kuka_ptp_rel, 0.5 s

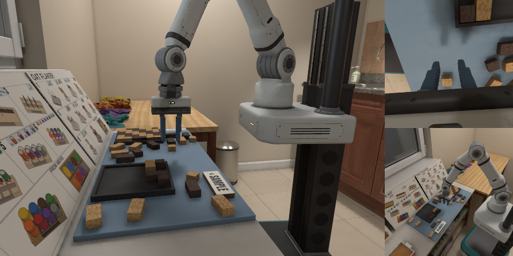R joints -30 33 121 0 26 -68, 449 222 78, 1 0 -100, 99 14 1, 31. Torso joints 488. Camera 431 945 278, -6 -97 -23, -100 6 1

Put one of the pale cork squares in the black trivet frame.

PTP_REL {A1 10.21, A2 -5.82, A3 13.74, A4 -0.03, A5 -7.93, A6 -10.16}
